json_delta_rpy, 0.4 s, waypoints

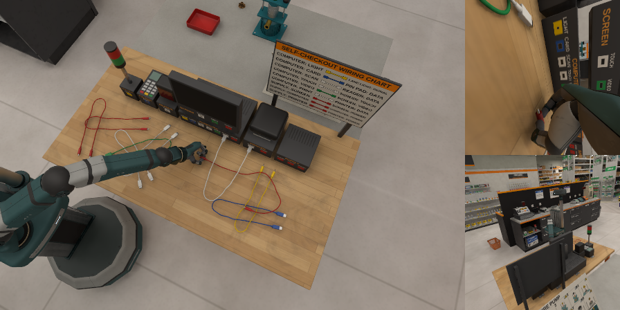R 567 603 852, 60 0 -80, 0 100 0, 2, tips 17 33 108, 19 55 109, 6 45 63. Base. Camera 864 254 2088, -14 32 -94, 91 41 0

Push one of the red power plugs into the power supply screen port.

{"arm": {"position": {"x": -1.1, "y": -0.8, "z": -3.4}, "rotation": {"roll": 0.2, "pitch": 4.6, "yaw": -3.5}, "grip": 0.00, "thumb": {"thumb_x": 1.2, "thumb_y": 8.6, "thumb_z": -5.5}, "index": {"index_x": 2.2, "index_y": -10.0, "index_z": -6.5}, "middle": {"middle_x": 0.0, "middle_y": 0.0, "middle_z": -0.1}}, "base": {"forward": 0.0, "left": 0.0, "turn_left": 0.1}}
